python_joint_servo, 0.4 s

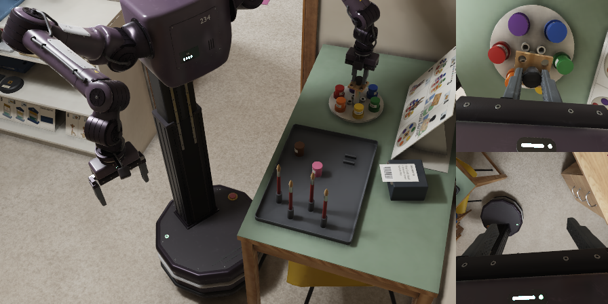R joints -11 132 8 105 -71 38 119, 424 -419 429, 0 0 -100, 0 -100 0, 110. L joints 27 103 -72 93 -45 9 -158, 254 599 130, -1 0 -100, 90 43 0, 28. Torso joints 914. Base. Camera 1310 -626 1447, -59 35 -73, 57 82 -8
right.servo_j([-0.191, 2.301, 0.138, 1.837, -1.240, 0.655, 2.075])
right.gripper.move(0.110)
left.servo_j([0.464, 1.791, -1.249, 1.624, -0.792, 0.153, -2.759])
left.gripper.move(0.028)
torso.move(0.914)
base.move(0.000, 0.000, 0.000)

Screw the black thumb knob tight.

left.servo_j([0.463, 1.788, -1.249, 1.622, -0.793, 0.153, -2.759])
left.gripper.move(0.043)
